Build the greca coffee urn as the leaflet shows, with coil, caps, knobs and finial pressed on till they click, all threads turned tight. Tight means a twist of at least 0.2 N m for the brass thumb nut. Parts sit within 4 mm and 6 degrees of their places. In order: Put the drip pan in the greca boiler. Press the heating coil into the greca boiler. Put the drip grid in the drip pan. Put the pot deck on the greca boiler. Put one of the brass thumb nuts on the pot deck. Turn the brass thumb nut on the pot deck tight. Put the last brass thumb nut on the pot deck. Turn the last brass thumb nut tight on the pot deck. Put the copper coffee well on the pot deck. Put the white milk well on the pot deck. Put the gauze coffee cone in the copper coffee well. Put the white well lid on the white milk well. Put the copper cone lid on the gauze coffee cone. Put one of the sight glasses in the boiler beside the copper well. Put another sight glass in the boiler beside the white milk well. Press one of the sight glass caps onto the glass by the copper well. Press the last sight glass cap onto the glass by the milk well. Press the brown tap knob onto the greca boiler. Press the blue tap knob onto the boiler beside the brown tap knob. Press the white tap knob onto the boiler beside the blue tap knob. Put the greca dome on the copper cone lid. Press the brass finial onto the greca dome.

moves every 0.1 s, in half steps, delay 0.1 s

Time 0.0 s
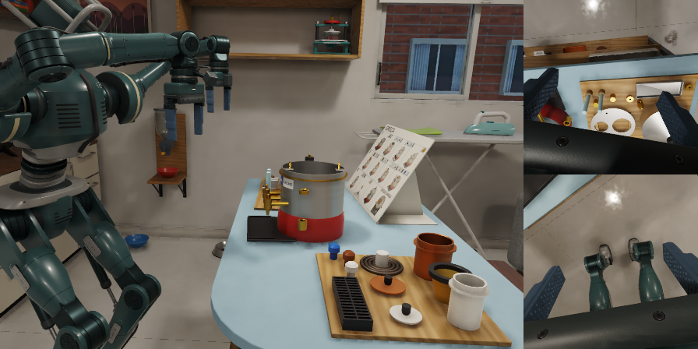C513 R453532492500600501462501407110e397488442 L463525594500600501537499593110e413478648

hold
B503499503
B511496510
B522491521
B533487531
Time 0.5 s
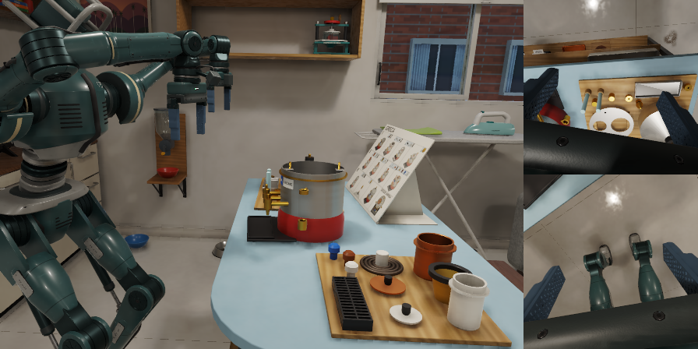C513 R456532493500600501464501407110e400488442 L464524594500600501535499594110e413478648

B543484539
B551482546
B557480552
B560479556
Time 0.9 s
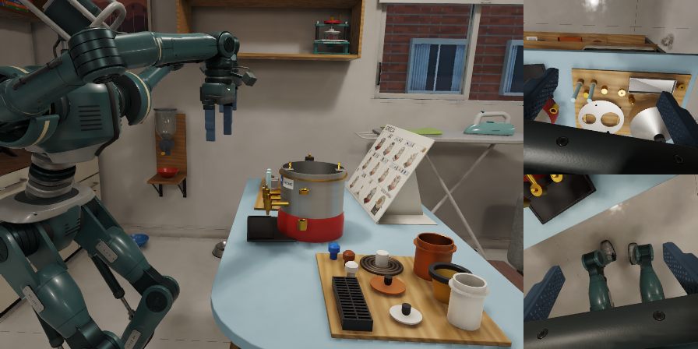C513 R477532493500600501476501403110e425488436 L472524595500600501523499597110e415478643

B562479558
B562479558
B558480554
B553481549
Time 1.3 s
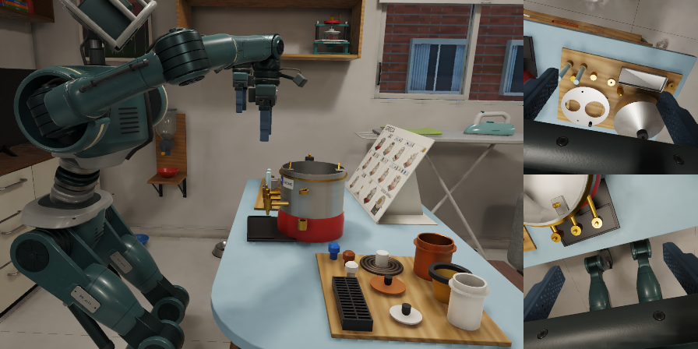C513 R506532498500600501493501400110e464488434 L483525598500600501505499600110e418478635

B546484543
B537487535
B528490526
B516494516
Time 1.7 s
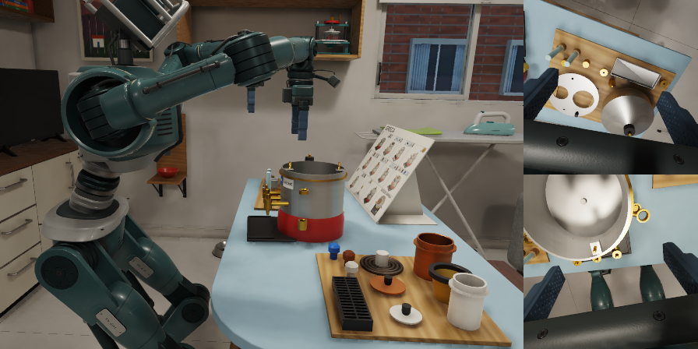C513 R525532505499600501506501400110e494488436 L491525601499600501493499600110e422478630

hold
hold
hold
hold
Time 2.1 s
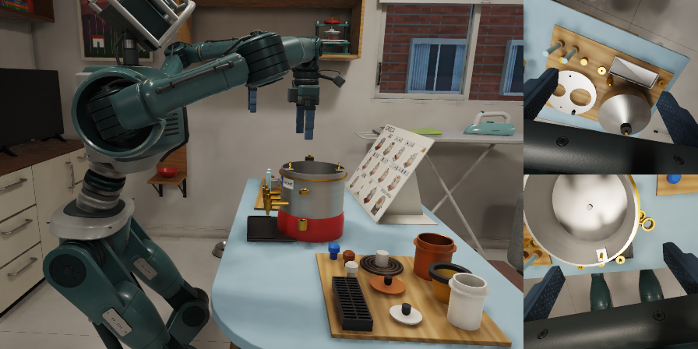C513 R527532507500600501508501400110e500488437 L491525602499600501491499600110e422478629

hold
hold
hold
L499500502
L501500507498496499500
